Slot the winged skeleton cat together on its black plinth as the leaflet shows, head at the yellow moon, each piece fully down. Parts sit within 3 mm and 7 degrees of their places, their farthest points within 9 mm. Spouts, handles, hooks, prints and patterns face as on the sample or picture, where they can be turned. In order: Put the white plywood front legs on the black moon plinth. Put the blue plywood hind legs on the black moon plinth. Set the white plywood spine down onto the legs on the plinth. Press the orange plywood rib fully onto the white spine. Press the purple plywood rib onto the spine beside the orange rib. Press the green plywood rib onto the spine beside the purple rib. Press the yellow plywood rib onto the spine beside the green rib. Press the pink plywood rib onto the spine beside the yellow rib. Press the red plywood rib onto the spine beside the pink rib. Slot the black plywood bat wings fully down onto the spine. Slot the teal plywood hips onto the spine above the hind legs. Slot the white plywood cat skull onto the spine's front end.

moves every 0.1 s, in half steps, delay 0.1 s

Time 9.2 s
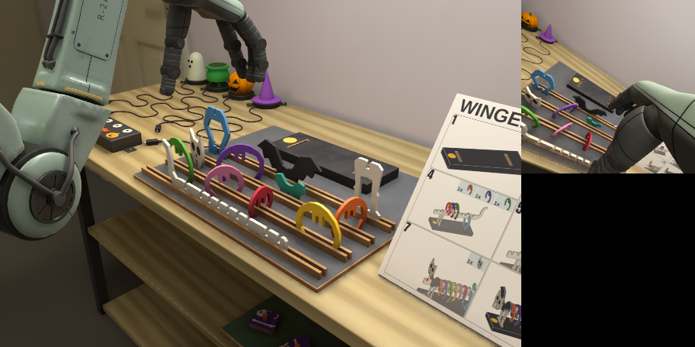C527 R480554435500600500581500559115t519487648i527625649m505626650r484626645e434565368

hold
Rm500498500
Ri497500500m500477498r500488501
Ri495500500m501448482r500451492
Ri493500499m502435455r502429465
Rm502451449r503438437
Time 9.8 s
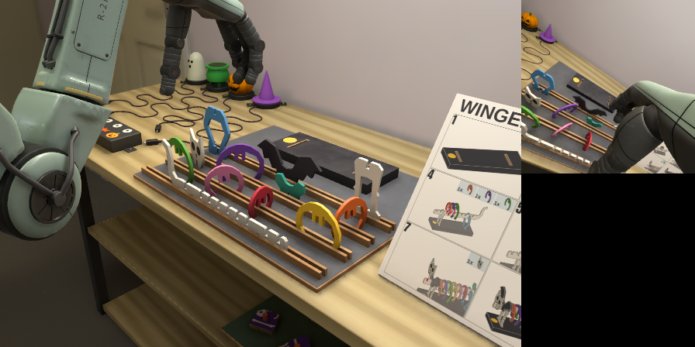C527 R480554435500600500581500559093t519487648i523624649m506574632r483578637e434565368

Rm502478463r503470443
hold
Rm501498492r500500491
Ri499500500m500500494r500500498
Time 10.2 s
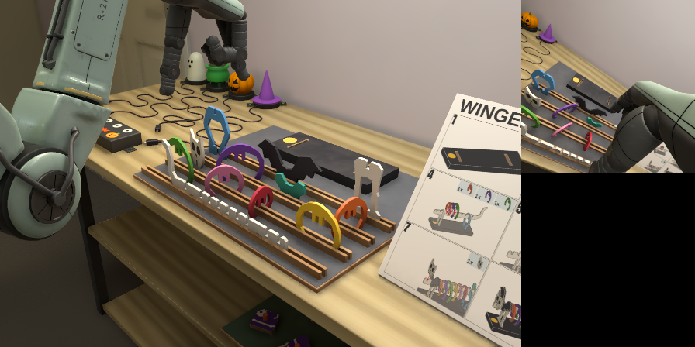C527 R480554435500600500581500559080t520487647i520621650m508552594r486548581e434565368

R500500500502500498500t500503501i500497500
R498500498505498493500t500507501i500494500
R498500498507498489500t500510501i500491500
R498500498509498489500t500511501i500490500
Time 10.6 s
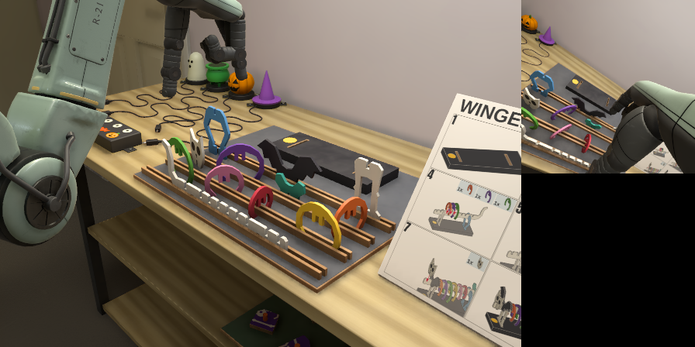C527 R480554435503600502580496559073t520492649i520615650m508553590r486548580e433566367

R498500498507498491500t500511500i500490500
Rt500511500i500490500
R500500500t500510500i500489500
Rt500510500i500489500
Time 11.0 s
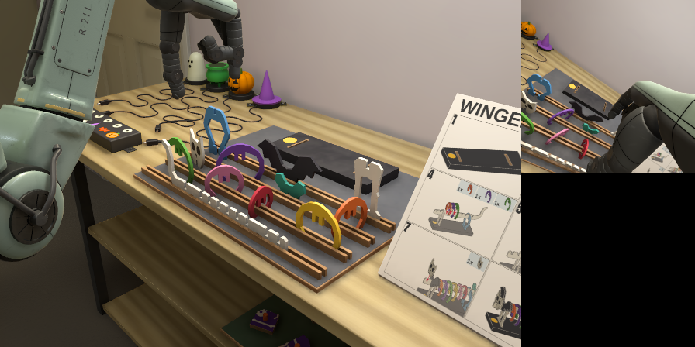C527 R479553435508599506579489560053t520506649i520603650m508553590r486548580e431568363

Rt500510500i500489500
Rt500509500i500489500
Rt500509500i500489500 B500500497
Rt500510500i501488500 B500500488
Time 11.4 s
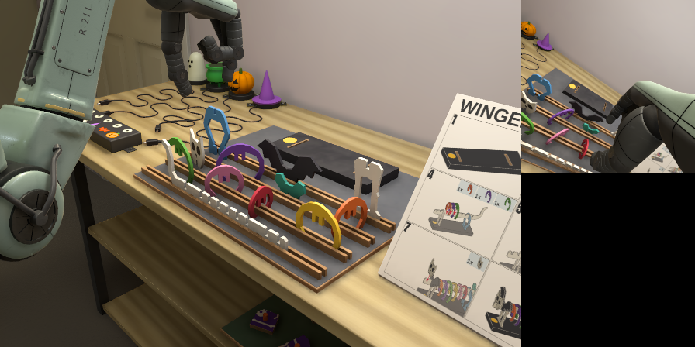C527 R479554435508599506579490560035t520517649i520589650m508553590r486548580e431568363

Rt500510500i500494500 B500500473
R502500498t499510500i500495500 B500500459
Rt500503499 B500500451
R502500498t501509498i502486497m500500498r500500498 B500500450
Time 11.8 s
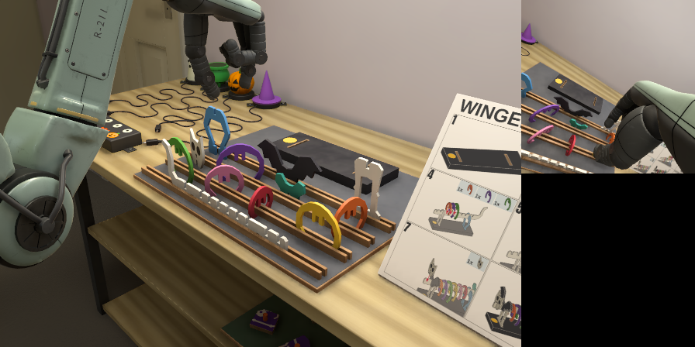C527 R493554424509599505586490551018t519529649i520580650m508553590r486548580e436568359

Rt500502500i500499500m500499500r500500499 B500500456
Rt500503500m500500501 B500500468
Ri500503500m500500501r500500501 B500500483
R498500502t500502500i500502500 B504500496
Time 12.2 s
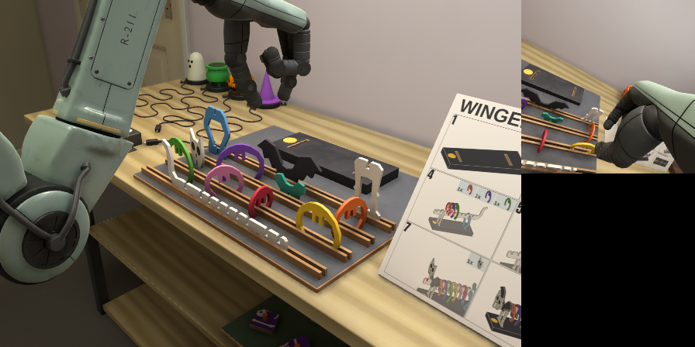C527 R503554414509599504590490542014t520532648i521577650m508552590r486548579e440568355

B514500501
B527500501
B538500501
Ri499501500 B546500501
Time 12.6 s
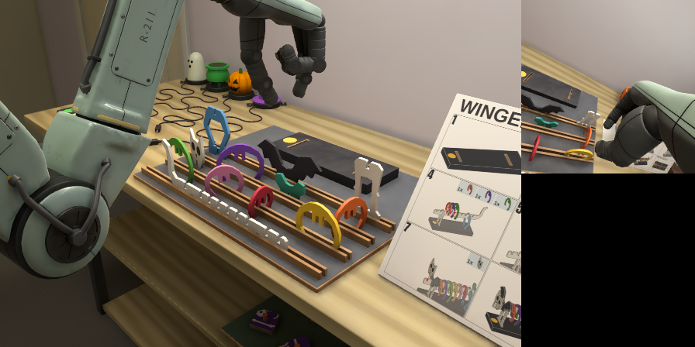C527 R510553417510599504590489542012t520534648i521578650m508553590r486548580e446568357

B551500501
B553500500
B550500500
B543500501
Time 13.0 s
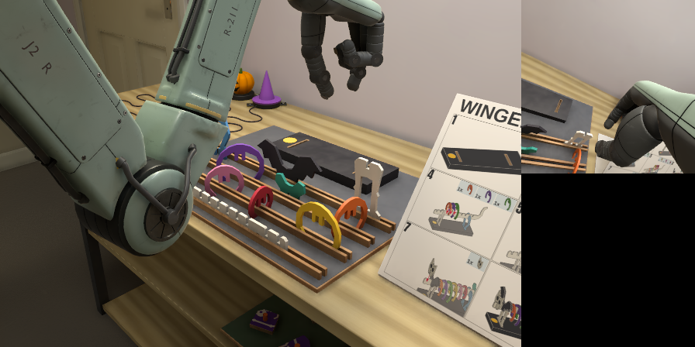C527 R531554426509599504590490542013t520534648i520578650m508553590r486548580e466568365

B533500501
B520500500
B507500500
hold
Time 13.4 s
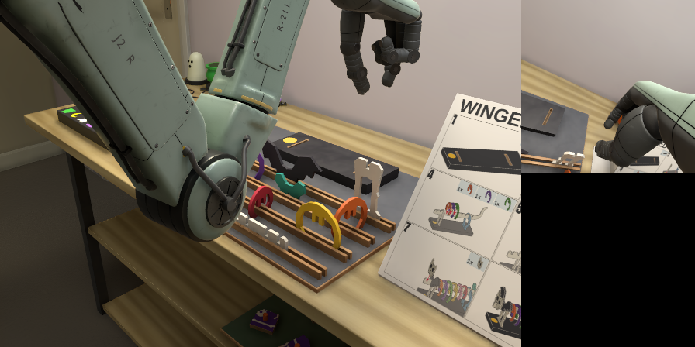C527 R543554432509600504590490542012t520534648i520578650m508553590r486548580e479568372

hold
hold
hold
R500510502496498497500
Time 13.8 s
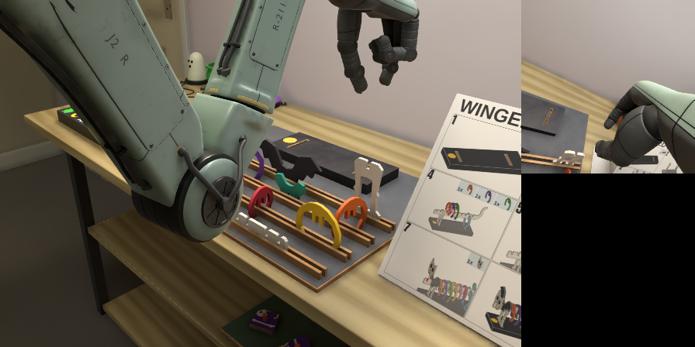C527 R542554431509599504590490542012t520534648i520578650m508553590r486548580e479568372

R496518502491498493500
R495530507484496488500
R497542508478494483500
R497552510475492479500
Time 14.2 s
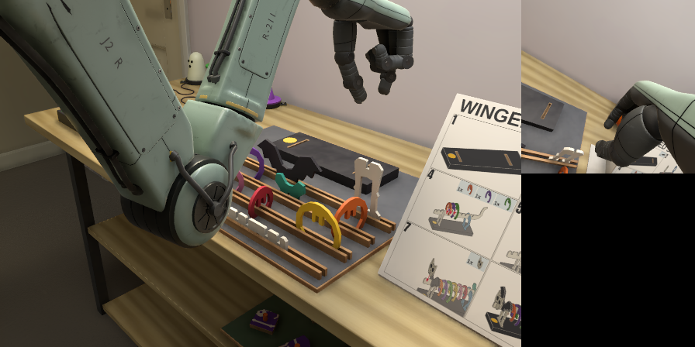C527 R542559432516599496588487545012t520534648i520578650m508553590r486548580e476569371

R497556510473492477500
R495558509473492477500
R495556511473492477500
R495556509475492479500
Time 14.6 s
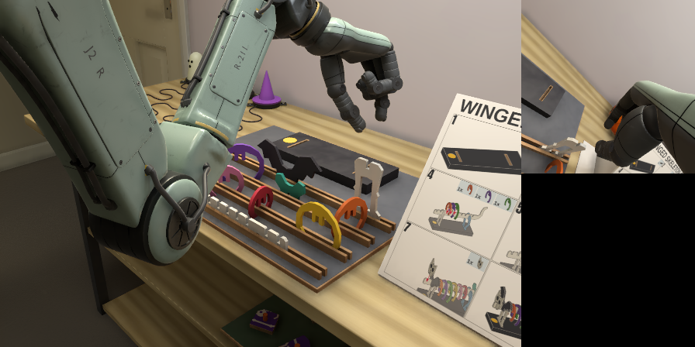C527 R542571433533592477583483553012t520534648i520578650m508553590r486548580e468572366

R497552508478494481500
R499540506484496486500
R498526502491496491500
R498512500
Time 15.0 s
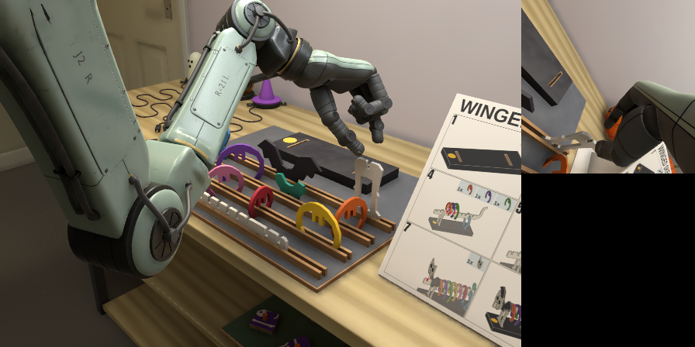C527 R542580435545582465578482559012t520534648i520578650m508553590r486548580e463574363

R500504500
hold
hold
R504512498t500501500i500499500
R505528495500502500500t500504500i501496500
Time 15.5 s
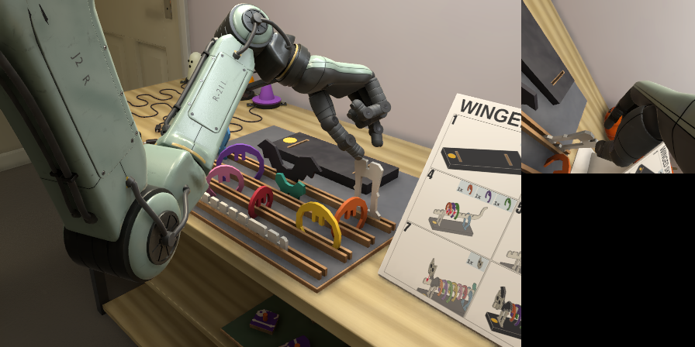C527 R542581435546581465578481560012t520534648i520578650m508553590r486548580e463574362

R505536495i500496500
R505538495t499504500i500496500
R504532498t499504500i500496500
R500522500i501496500
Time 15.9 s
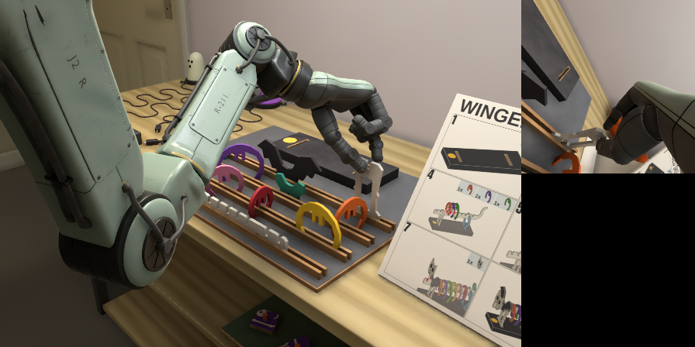C527 R543588434546581465578481559007t520538648i521575650m508552590r486548580e462575359

R498512500t500504500i500496500
Rt500504500i500496500
Rt500504500i500496500
Rt500504500i500496500
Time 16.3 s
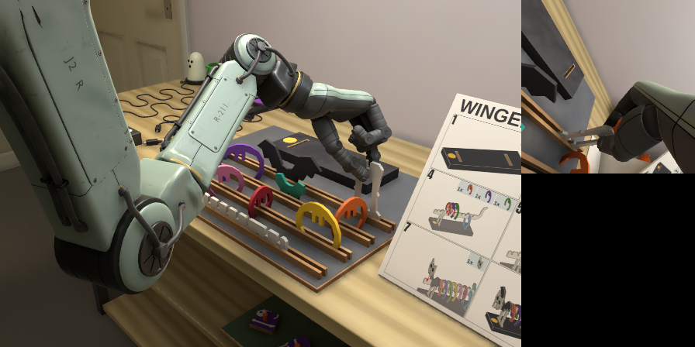C527 R543592434546581465578481559000t519542648i521570650m508552590r486548580e461575358

Rt500504500i500496500
Rt500504500i500495500
Rt501510497i502489496m500500498r500500499
R502494500t503522491i504477490m500499496r500500496
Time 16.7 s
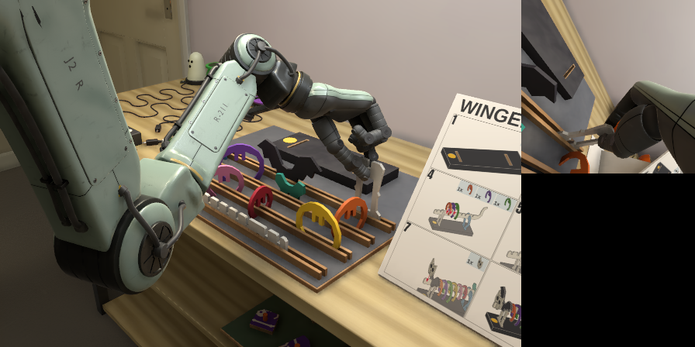C527 R543592434546581465578481559000t519545649i522567651m508552590r486548580e461575358

R502488500t504532484i506469483
R500476502m500500496r500500496
R498468504500498500500t505532485i506469484m500500496r500500497
R494466515500490500500m500500496r500500497
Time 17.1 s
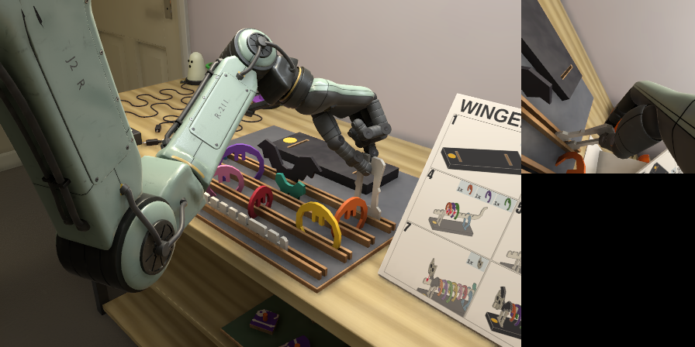C527 R543589434546582465578481559000t519547648i523565650m508552586r486548576e462575359

R489470526500482500500t505531486m500500496r500501497
R484478538500474500500m500500496r500501497
R481486547500468500500
R480494551500466500500m500500497r500501497
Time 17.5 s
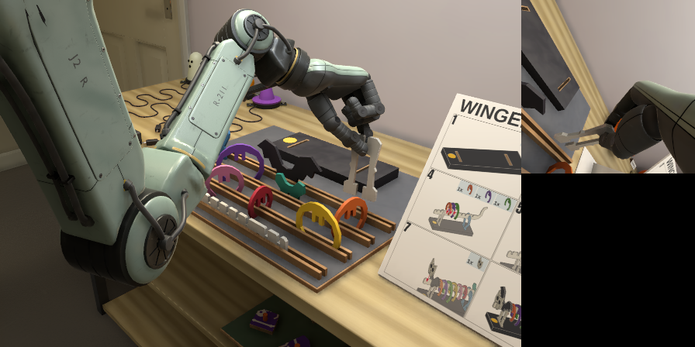C527 R541582439550581471570481569000t519547648i523565650m508552580r486549572e462575361

R480498553500464500500
R480498553500462500500t506531486m500501498r500501497
R482498553502464502500
R482498553502464502500
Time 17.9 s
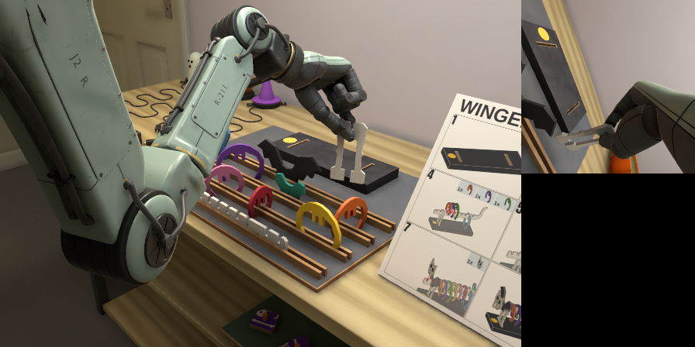C527 R537581452557581485549482585000t519547648i523565650m508552577r486550569e462575361

R482498553500464500500m500501499r500501499
R482500553500464500500
R482498553502464502500
R482498551502462502500
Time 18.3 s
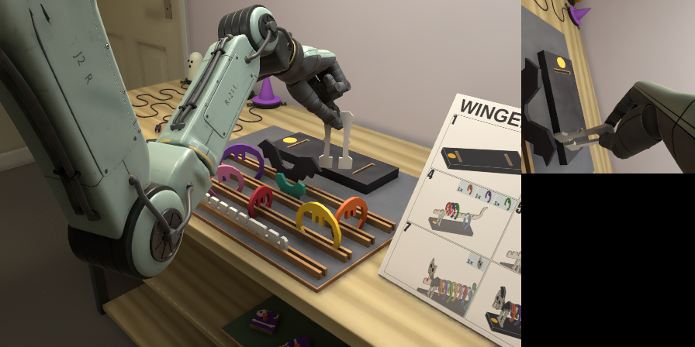C527 R533581464558581500524482595000t519547648i523565650m508554576r486551567e464574363

R482498551502462502500
R484498552502464500500
R484498554500464500500
R482500553500464502500
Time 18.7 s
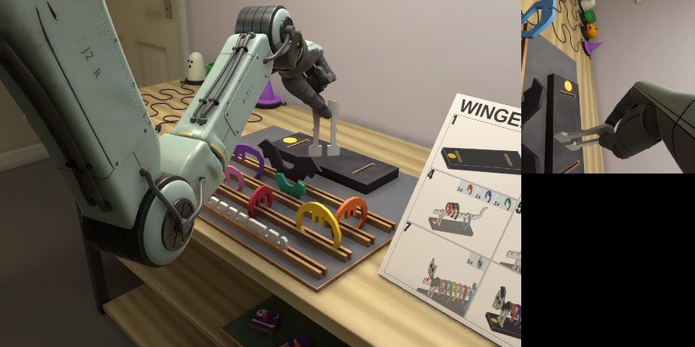C527 R529580476556581517497481598000t519547648i523565650m508554576r486552567e467572367

R484498552500462502500
R484500552500462502500
R484502552502464502500
R484504554502464500500
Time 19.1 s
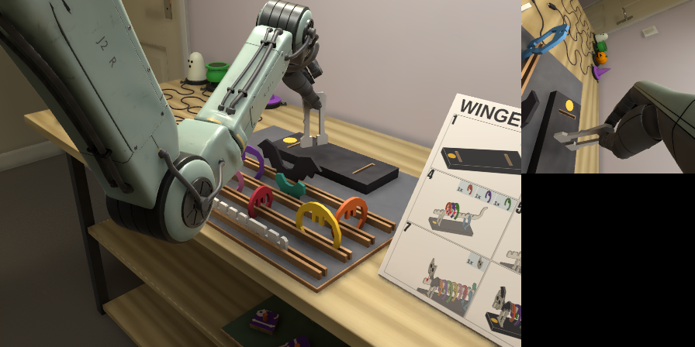C527 R525580489549582531470482594000t519547648i523565650m508554576r486552567e472569374

R486504552500464500500
R487510546500468502500t507532486
R490514537500474502500
R493516523500482502500
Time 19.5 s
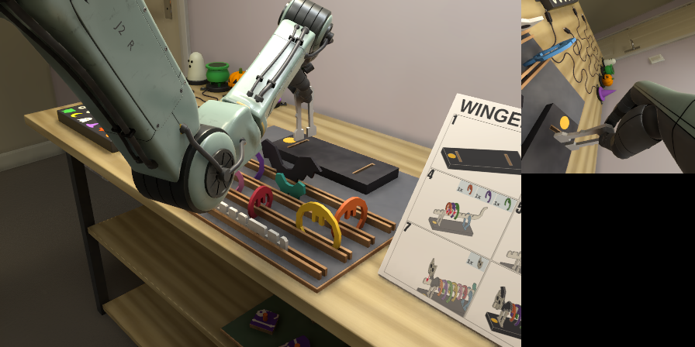C527 R521582500539581543447482583000t519547648i523565650m508554576r486552567e478564382

R495514513
R498508504500496500500
hold
hold
